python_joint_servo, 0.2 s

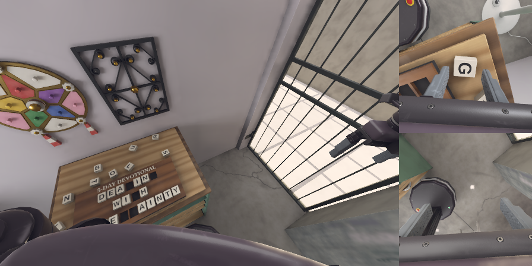R joints -5 132 3 110 -69 37 120, 402 -417 380, 0 0 -100, 0 -100 0, 110. L joints 71 134 -127 108 -38 0 67, 19 558 64, 0 0 -100, -16 99 0, 52. Torso joints 798. Base. Camera 128 13 725, 64 10 -76, 16 -99 0
right.servo_j([-0.095, 2.304, 0.051, 1.923, -1.207, 0.651, 2.103])
right.gripper.move(0.110)
left.servo_j([1.231, 2.345, -2.215, 1.877, -0.657, -0.004, 1.177])
left.gripper.move(0.052)
torso.move(0.798)
base.move(0.000, 0.000, 0.000)

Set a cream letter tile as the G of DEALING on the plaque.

right.servo_j([-0.097, 2.304, 0.052, 1.922, -1.207, 0.651, 2.103])
left.servo_j([1.271, 2.303, -2.283, 1.837, -0.618, -0.016, 1.177])
